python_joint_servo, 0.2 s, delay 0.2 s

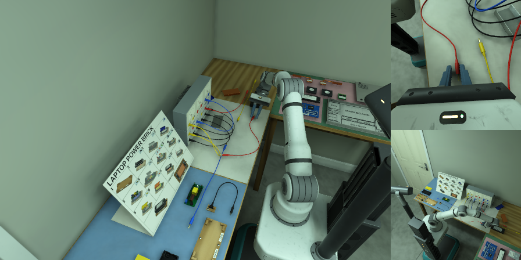R joints 70 52 67 18 95 -154, 317 -501 18, 10 62 -78, 99 -17 0, 20. Torso joints 411. Base. Camera 225 673 965, 27 -68 -68, -94 -35 -1
arm.servo_j([1.220, 0.914, 1.177, 0.316, 1.655, -2.693])
arm.gripper.move(0.020)
torso.move(0.411)
base.move(0.000, 0.000, 0.000)

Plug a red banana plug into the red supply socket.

arm.servo_j([1.214, 0.808, 1.255, 0.335, 1.659, -2.640])
arm.gripper.move(0.023)
